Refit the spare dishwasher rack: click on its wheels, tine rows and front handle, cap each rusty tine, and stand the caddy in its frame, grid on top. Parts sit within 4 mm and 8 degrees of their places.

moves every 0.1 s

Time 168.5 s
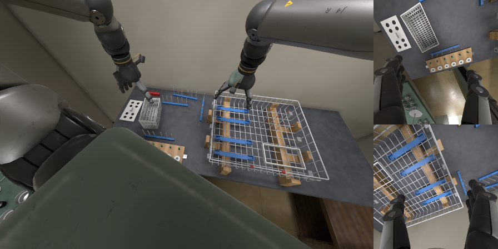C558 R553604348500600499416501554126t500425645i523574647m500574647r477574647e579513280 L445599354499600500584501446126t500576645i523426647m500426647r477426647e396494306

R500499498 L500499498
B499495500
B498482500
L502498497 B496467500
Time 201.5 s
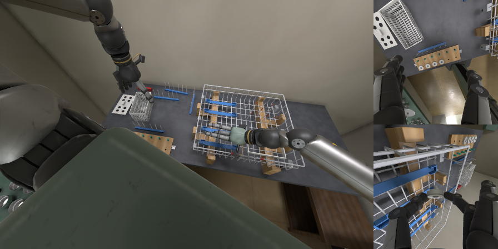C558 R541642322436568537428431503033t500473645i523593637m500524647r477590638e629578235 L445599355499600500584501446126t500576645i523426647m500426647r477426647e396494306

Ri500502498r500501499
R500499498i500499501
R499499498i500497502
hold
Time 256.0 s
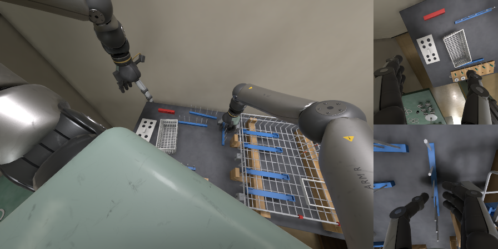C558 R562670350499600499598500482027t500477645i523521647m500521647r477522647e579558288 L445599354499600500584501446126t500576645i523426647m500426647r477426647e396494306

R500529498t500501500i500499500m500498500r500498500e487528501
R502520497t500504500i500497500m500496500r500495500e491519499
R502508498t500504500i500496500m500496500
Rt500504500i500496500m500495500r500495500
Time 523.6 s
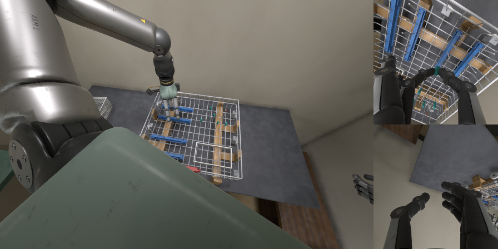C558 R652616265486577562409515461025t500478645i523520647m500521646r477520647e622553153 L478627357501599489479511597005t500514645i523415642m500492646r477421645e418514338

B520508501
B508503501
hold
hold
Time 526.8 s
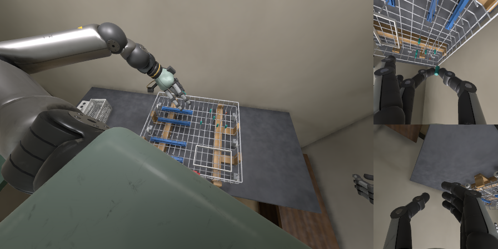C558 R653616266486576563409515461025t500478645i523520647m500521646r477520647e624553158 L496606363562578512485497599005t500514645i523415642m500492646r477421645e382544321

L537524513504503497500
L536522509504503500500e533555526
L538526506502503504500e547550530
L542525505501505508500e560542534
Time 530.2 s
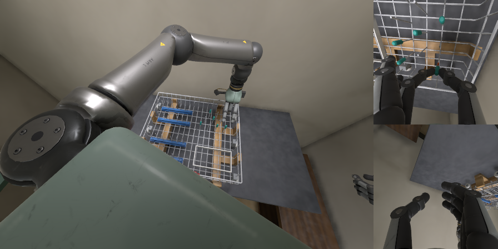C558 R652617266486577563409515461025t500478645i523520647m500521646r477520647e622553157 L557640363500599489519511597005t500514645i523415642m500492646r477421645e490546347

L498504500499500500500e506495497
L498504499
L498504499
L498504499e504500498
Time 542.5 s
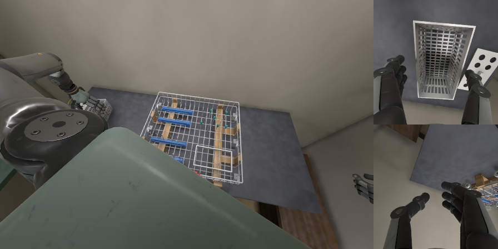C558 R653616266486577563409515461025t500478645i523520647m500521646r477520647e624552157 L348655377500600499400500503123t500571645i523430647m500431647r477430647e380551318

L499518501t500498500i500501500m500501500r500501500
L500507498501500500500t500493502i500504501m500504501r500504501
Lt500499500i500502500m500503500r500502500
Lt500496500i500505500m500506500r500505500
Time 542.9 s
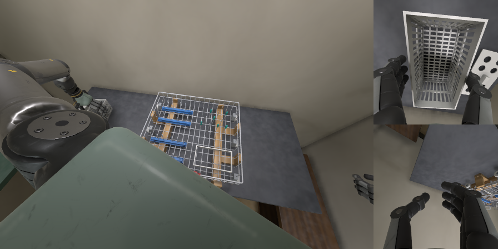C558 R653616266486577563409515461025t500478645i523520647m500521646r477520647e624552157 L347660377499600499400499502116t500567646i523433647m500434647r477433647e382553320

Lt500503499i500507499m500508499r500507499
Li500509499m500504499r500509499
Li500504500m500504500r500504500
Li500504500m500503500r500504500
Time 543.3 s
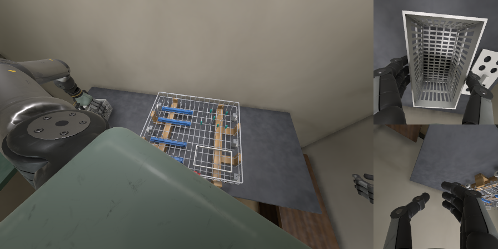C558 R653616266486577563409515461025t500478645i523520647m500521646r477520647e624552157 L347660377499600499400499503111t500570645i523442647m500441647r477442647e381553319

Lt500492501m500504500
Lt500497500i500501500m500501500r500501500
Lt500494500i500501500m500501500r500501500
Lt500494500i500503500m500503500r500503500
Lt500487502i500506501m500507501r500506501
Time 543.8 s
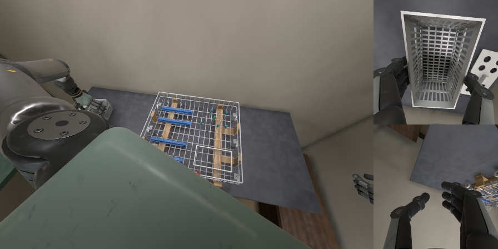C558 R653616266486577563409515461025t500478645i523520647m500521646r477520647e624552157 L347660377499600499400499502104t500565645i523444647m500444646r477443647e381553320

Lt500482502i500509501m500510501r500510501
Li500509501
Lt500482501i500512500m500512500r500512500
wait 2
Lt500483502i500511501
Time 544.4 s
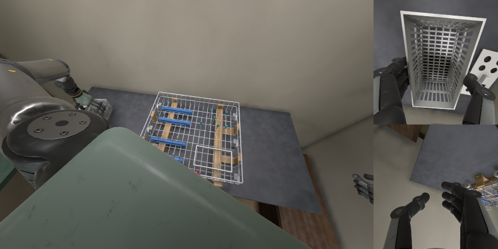C558 R653616266486577563409515461025t500478645i523520647m500521646r477520647e624552157 L347660377499600499400499502100t500562645i523445647m500445646r477445647e381553320

Lt500487502i500508501m500509501r500508501
L500496499t500489502i500506501m500507501r500506501
L501492499t500491502m500506501
L509484497501501498500t500492501i500506500
L519475494501503495500
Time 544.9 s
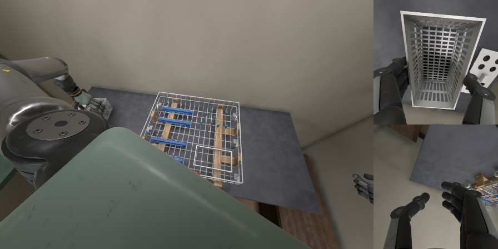C558 R653616266486577563409515461025t500478645i523520647m500521646r477520647e624552157 L349657377501600500400501503101t500563645i523445647m500445647r477445647e380551317

L532466492502506490500t500490501i500507500m500508500
L543462491503508485500t500490502
L549460491505510483500i500506500m500506500r500506500e487491471
L551460490506510482500t500491502i500505500r500505500e488492470
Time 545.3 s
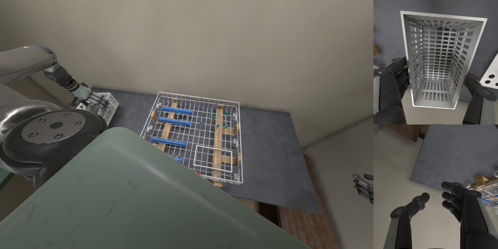C558 R653616266486577563409515461025t500478645i523520647m500521646r477520647e624552157 L366642374520598503403519515101t500563644i523445646m500445646r477445647e373546305

L552460490506510482500t500492502m500505501e489489472
L552460489507510484500t500493502i500504501m500504501r500504500e492487473
Re500501501 L552459489508510485500t500494501i500503500r500503500e494488474
L552459488508510486500t500495501m500504500e494494474
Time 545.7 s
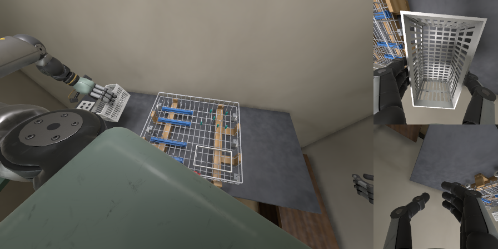C558 R653617266486577563409515461025t500478645i523520647m500521646r477520647e624553157 L390625370543590509413538532101t500564645i523445646m500445647r477445647e369541292

L552460488508510487500t500492501i500505500m500505500r500504500
L553461489509510488500t500491502i500505501m500506500r500505500
L555463492509510490500m500505501
L556467495509509492500t500493502i500504501r500504501
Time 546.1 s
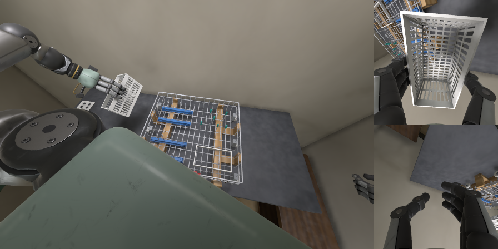C558 R653616266486577563409515461025t500478645i523520647m500521646r477520647e624553158 L414608367558580513426545550101t500563645i523445646m500445646r477445646e367541283

L558470500509510494500m500504500e498511502
L560473505510510496500m500505500e500512512
L560478508509510498500t500489502i500506500m500506500r500506500e504508523
L563482507509510499500t500487502i500507500m500507500r500507500e506506529
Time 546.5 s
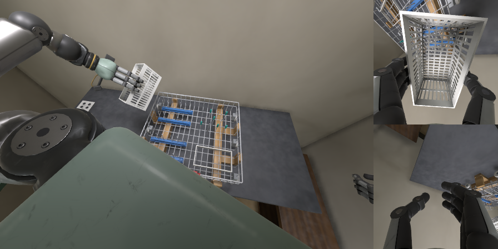C558 R653616266486577563409515461025t500478645i523520647m500521646r477520647e624553158 L440597369564575514437541566101t500563645i523445647m500445646r477445647e367545288

L563489501509510501500e508505531
L563494493509511503500
L562500482509512505500t500490502i500506501r500506501
L559505473508512506500t500491502i500505501m500506501r500505501
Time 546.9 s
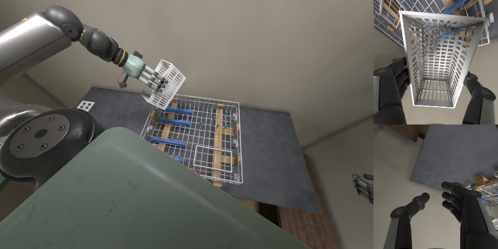C558 R653616266486577563409515461025t500478645i523520647m500521646r477520647e624553157 L468595366563577514448528581101t500563645i523445646m500445646r477445647e372546302

L556509468508512508500t500492502m500505501
L554512466507512510500t500493501r500504500
L554514464506513511500t500491502i500506501m500506501r500506500
L552516463505514512500t500488502i500507500m500508500r500507500
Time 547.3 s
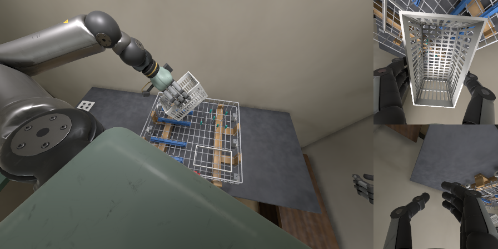C558 R653616266486577563409515461025t500478645i523520647m500521646r477520647e624553157 L493600352553584511461512591101t500563645i523445647m500445647r477445647e385547324

Re500500500 L549518462505515513500t500487502i500508500e567496563
L546518460504515514500e578482557
L542517460503514515500t500488502i500507501e586470547
L538518460503514515500t500490502i500506501m500506501r500506501e591466534
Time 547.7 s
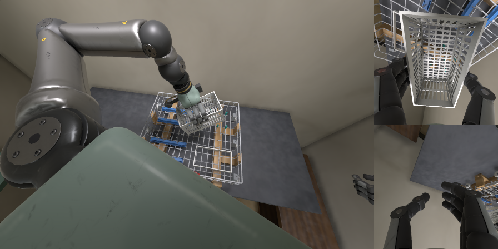C558 R653617266486577563409515461025t500478645i523520647m500521646r477520647e623553157 L514609335536593506481501598100t500563645i523445646m500445646r477445647e418540349

L535518459502515515500t500491502i500505501m500505501r500505501e595471521
L534519456501515516500t500492502e599478511
L530521451500516517500t500491501m500506500r500506500e601473496
L524522446499517517500t500488502i500508500m500508500r500508500e597476483
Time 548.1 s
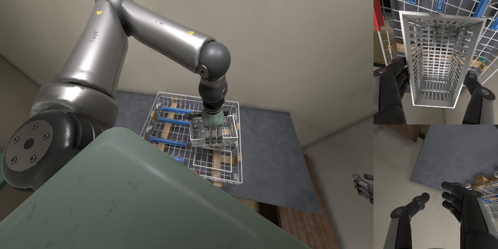C558 R653616266486577563409515461025t500478645i523520647m500521646r477520647e623553157 L528618316513599502505497600101t500563645i523444647m500444647r477444647e460528353

L517526450499514514500t500486502i500509500m500509500e582488478
L510533463499507507500e556500482
L503532481t500488502i500507501m500508501e529512492
L499526493t500490502i500506501m500506501r500505501e514515498
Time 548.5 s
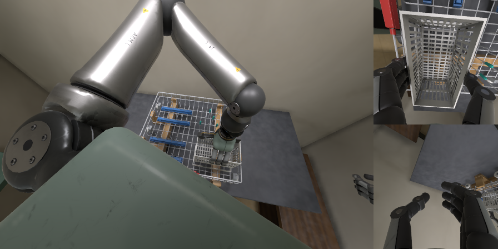C558 R652616266486576563409515461025t500478645i523520647m500521646r477520647e622553158 L533631301500600501517499598100t500563645i523445646m500445646r477445646e486527347

L498516499499500499500t500492502i500505501m500505501e505512501
Lr500505500
Lt500491501i500507500m500507500r500506500
L500499498t500487502i500508501m500508501r500508501
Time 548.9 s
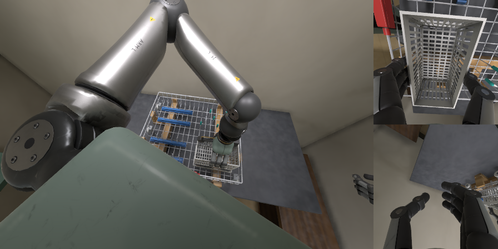C558 R652616266486577563409515461025t500478645i523520647m500521646r477520647e623553157 L534635300500600500517500598101t500563645i523444647m500444647r477444646e488530346

Lr500508501
Lt500488502
Lm500508500r500507500
Lt500487502i500508500r500508500
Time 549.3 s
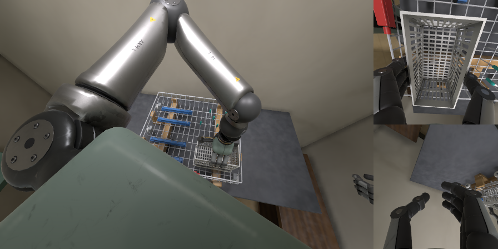C558 R652616266486576563409515461025t500478645i523520647m500521646r477520647e623553157 L534636300500600500517500598100t500563645i523445647m500445647r477445647e488530346

L498499500t500486502m500509500
L497499500m500508500
Lt500488502r500507501
Lt500490502i500506501m500507501r500506501
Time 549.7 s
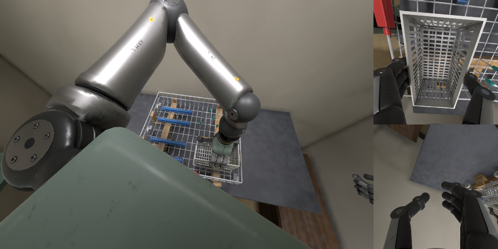C558 R652616266486576563409515461025t500478645i523520647m500521646r477520647e623553157 L533636300500600500517500598100t500563645i523445646m500445646r477445647e487530347

Lt500491502i500505501m500506501r500505501
Lt500492502
Lt500491501i500507500r500506500
L498500501t500488502i500508500m500508500r500508500
L499503501499501499500t500486502i500509500m500509500
L499504501498501499500i500508501
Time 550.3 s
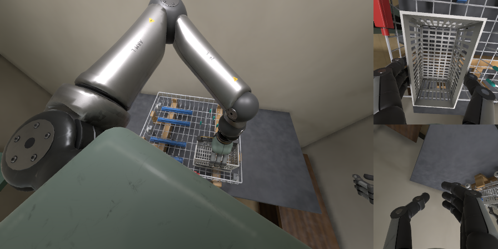C558 R652616266486576563409515461025t500478645i523520647m500521646r477520647e623553157 L533637300501600499518501598100t500563645i523445646m500445646r477445646e487531347

L499504501t500488502i500507501m500507501r500507501
L499502501t500490502i500505501m500506501r500505501
Lt500492502m500505501
Lm500506500
L498499499t500489502i500508501m500508501r500507501
Lt500486502i500509500m500509500r500508500
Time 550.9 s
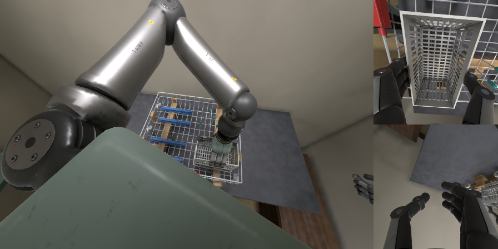C558 R652616266486576563409515461025t500478645i523520647m500521646r477520647e623553157 L533638301501600498518501598101t500563645i523445647m500445647r477445647e486532348

hold
Lt500485502r500508500
Lt500486502
Lt500489502i500507501m500507501r500506501
L499499498502500500500t500491502i500506501m500506501
L500499497505500501500t500492502i500505501r500505501
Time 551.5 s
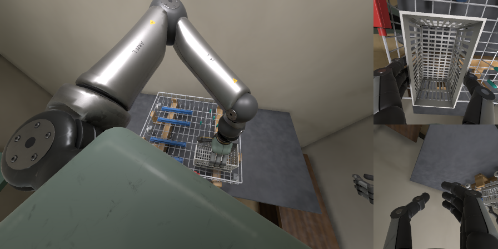C558 R652616266486577563409515461025t500478645i523520647m500521646r477520647e623553157 L534638300501600500518499598101t500563645i523444647m500444646r477444647e487532347

L500501496505500501500t500491502i500506501
L500503497503500501500t500488502i500507501m500507501r500507501
L500503497t500486502i500509501m500509501r500508501
L501501497t500484502r500509501
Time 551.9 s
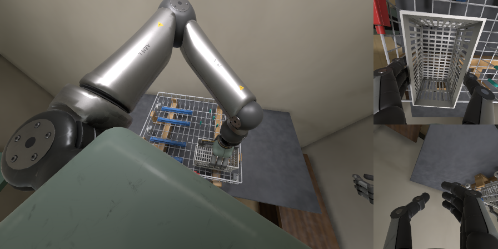C558 R652616266486576563409515461025t500478645i523520647m500521646r477520647e622553157 L534639299499600504518496598100t500562645i523445647m500445647r477445647e492532345

L499501499498500499500t500483502i500510500m500511500r500510500
L498503502496500498500t500482502i500511500
L497505504496500498500t500483502
L497506503496500498500t500484502i500510501m500510501
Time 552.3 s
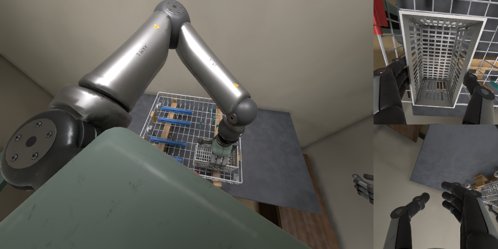C558 R652616266486577563409515461025t500478645i523520647m500521646r477520647e623553157 L534641300501600499518501598100t500562645i523445646m500445646r477445646e489534347

L498506502t500486502i500509501m500509501r500509501
L498504501499500499500t500488502i500508501m500508501r500508501
L499503500t500489502r500507501
L499503500i500508501
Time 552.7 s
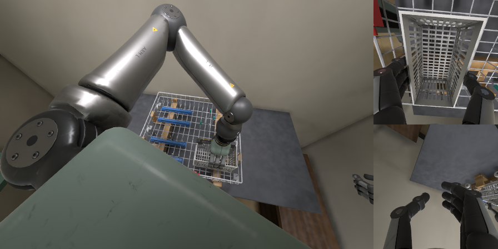C558 R652616266486576563409515461025t500478645i523520647m500521646r477520647e623553157 L534643300502600497518502598100t500562645i523444647m500444646r477444647e486536348

L499502500t500488502
hold
hold
Lt500487502i500509501r500509501
L499499500t500486502m500509501
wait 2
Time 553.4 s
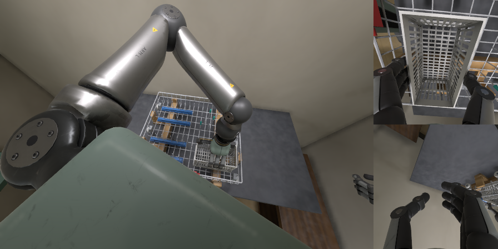C558 R652616266486577563409515461025t500478645i523520647m500521646r477520647e623553157 L534643301502600498518502598100t500562645i523444647m500444647r477444647e486536348

Lm500509500r500509500
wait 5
Lt500493501i500505500m500505500r500504500
L499501500t500499500i500500501m500500501r500500501
Lt500501500i500499500m500499500r500499500
L499501500i500499500
Lt500501500m500499500r500499500
Lt500501500i500499500
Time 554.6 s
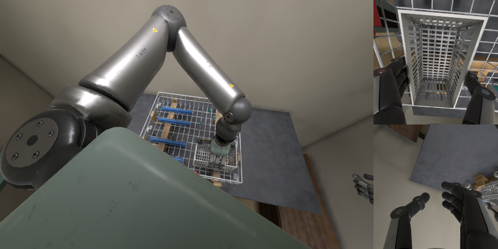C558 R652616266486576563409515461025t500478645i523520647m500521646r477520647e623553157 L534644301502600498518502598104t500564645i523442647m500443646r477443646e486537348

Lt500505500i500495500m500495500r500495500
Lt500508500i500491500m500491500r500491500
Lt500508500i500490500m500489500r500490500
Lt500504500
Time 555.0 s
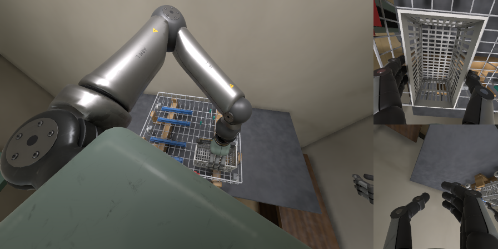C558 R652616266486576563409515461025t500478645i523520647m500521646r477520647e623553157 L534644301502600498518502598122t500572645i523433647m500432646r477433646e486537348

Lt500500501m500497500
Lt500499500
Lt500499500
hold
L499496499
L498490499
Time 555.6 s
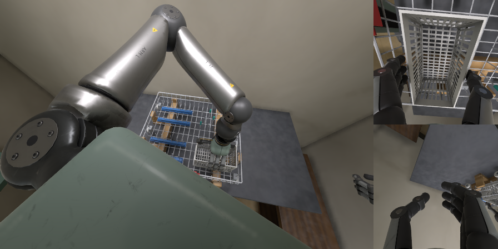C558 R652616266486576563409515461025t500478645i523520647m500521646r477520647e623553157 L534643300502600497518502598122t500570645i523431647m500431646r477431646e486537348

L498481499
L498471500
L498465500
L498464499
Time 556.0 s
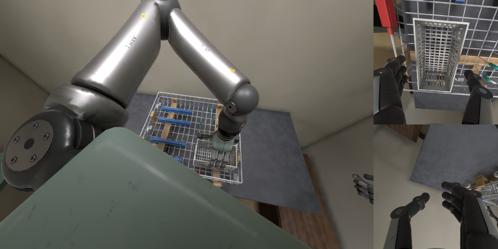C558 R652616266486576563409515461025t500478645i523520647m500521646r477520647e623553157 L534630300503600497518502598122t500570645i523431647m500431646r477431646e483529348

L498471499500500501500
L499479499
L499488500
L499495500
